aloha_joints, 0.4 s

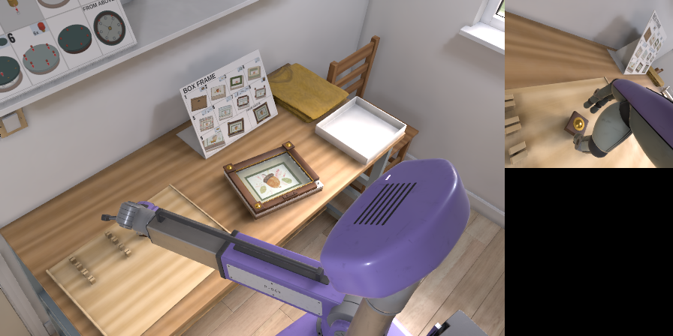R joints -24 79 216 -37 -68 79, 764 213 59, 0 0 -100, 72 -70 0, 46, tips 15 17 122, 24 78 123, 6 78 123, -9 31 78, -18 32 70. Torso joints 697. Base. Camera -173 553 1390, 52 -44 -73, -60 -80 6
[-0.420, 1.373, 0.216, -0.649, -1.185, 1.387, 0.50, 0.015, 0.017, 0.122, 0.024, 0.078, 0.123, 0.006, 0.078, 0.123, -0.009, 0.031, 0.078, -0.018, 0.032, 0.070, 0.697, 0.000, 0.000, 0.000]

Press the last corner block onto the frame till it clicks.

[-0.421, 1.338, 0.221, -0.658, -1.159, 1.410, 0.49, 0.015, 0.016, 0.122, 0.024, 0.077, 0.123, 0.006, 0.078, 0.123, -0.008, 0.031, 0.077, -0.018, 0.032, 0.070, 0.697, 0.000, 0.000, 0.000]
